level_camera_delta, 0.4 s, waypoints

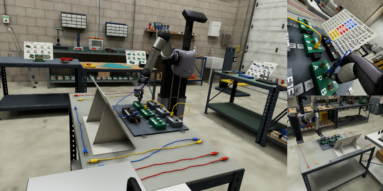R 7 423 1320, 9 98 -16, -61 -7 -79, 3, tips 14 28 104, 15 49 106, 5 38 53, -8 36 47. Base. Camera 503, 2 29 96, 100 -8 0

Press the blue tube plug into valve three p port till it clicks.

R500509501500500500497t502525489i503475487m500500501r500500500
